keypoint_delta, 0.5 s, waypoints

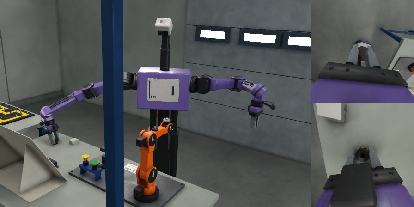R -679 901 1884, 25 97 -7, -32 1 -95, 41. L 600 634 1602, -1 100 0, -65 -1 -76, 26. Base. Camera 925, 1 31 95, 100 -3 0

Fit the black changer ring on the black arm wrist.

R534424433495501492504500510 L500500500 B500500500
